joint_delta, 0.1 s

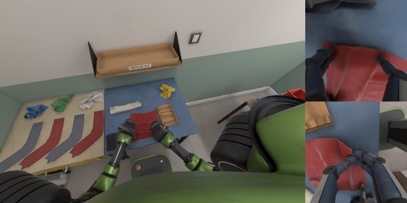R joints -35 -26 118 -26 -61 -131, 328 -89 821, 1 7 -100, -99 10 0, 0, tips 0 -6 144, 12 3 146, -12 1 145. L joints -30 -15 106 -23 -59 -142, 397 82 796, -1 0 -100, 100 3 -1, 104, tips 0 59 146, 12 -61 147, -12 -61 147. Torso joints 678. Base. Camera 98 -16 1669, 51 -12 -85, -23 -97 0

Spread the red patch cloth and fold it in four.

R497494500493499508500t500524485i500479488m500482489 L495494504496501507522t500511500i500484497m500484497 B500500500
